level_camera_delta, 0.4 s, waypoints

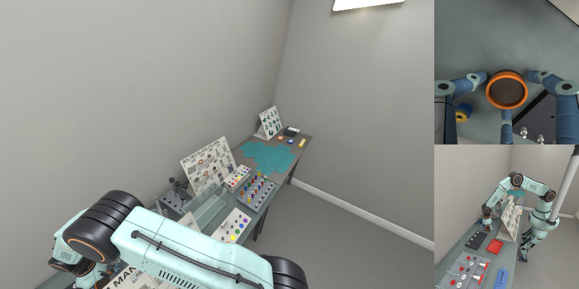R -458 784 204, 0 100 0, -66 0 -75, 70, tips 0 -43 146, 37 22 146, -37 21 146. Base. Camera 804, 0 53 85, 100 0 0

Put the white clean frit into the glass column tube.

R500471501500500500501t500500500i500500500m499500500 B500500500
